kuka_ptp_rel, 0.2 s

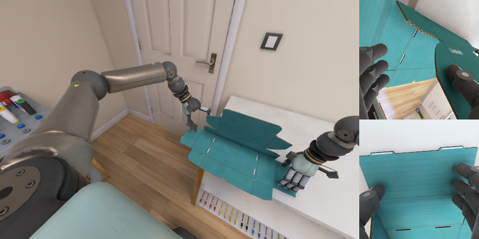R joints 105 36 -123 89 -63 16 -36, 571 -235 821, -2 9 -100, -100 1 2, 90, tips 0 -55 145, 23 53 146, 0 53 147, -23 53 147. L joints 90 50 -92 87 -60 30 -113, 596 174 915, 3 -64 -77, 39 -70 60, 77, tips 0 46 145, 23 -48 147, 0 -49 147, -23 -49 147. Torso joints 660. Base. Head 29 43. Camera 123 43 1392, 63 36 -69, 49 -87 0

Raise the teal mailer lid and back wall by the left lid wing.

R: GRIP(87.2)
L: PTP_REL {A1 0.30, A2 -4.59, A3 -1.26, A4 -11.58, A5 -0.09, A6 7.53, A7 -5.47}
L: GRIP(71.0)
L: SET_thumb({thumb_x 0.0, thumb_y -2.9, thumb_z 0.0})
L: SET_index({index_x 0.0, index_y 2.1, index_z 0.0})
L: SET_middle({middle_x 0.0, middle_y 2.1, middle_z 0.0})
L: SET_ring({ring_x 0.0, ring_y 2.1, ring_z 0.0})
